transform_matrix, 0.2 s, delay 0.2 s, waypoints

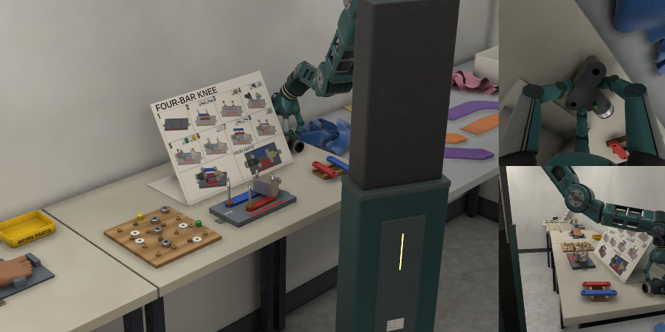R 592 21 28, 0 0 -100, -73 -68 0, 38, tips 0 -24 152, 29 17 152, -21 12 152. Base. Camera -1654 836 1052, 87 -27 -42, -30 -95 -1
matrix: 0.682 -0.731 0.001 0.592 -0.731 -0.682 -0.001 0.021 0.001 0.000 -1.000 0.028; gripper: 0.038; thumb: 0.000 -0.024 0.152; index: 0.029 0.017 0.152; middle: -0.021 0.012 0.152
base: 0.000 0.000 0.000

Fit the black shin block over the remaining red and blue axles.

matrix: 0.682 -0.731 0.002 0.597 -0.731 -0.682 -0.001 0.011 0.003 -0.001 -1.000 0.048; gripper: 0.023; thumb: 0.000 -0.007 0.144; index: 0.004 0.003 0.141; middle: 0.001 -0.001 0.140
base: 0.000 0.000 -0.001
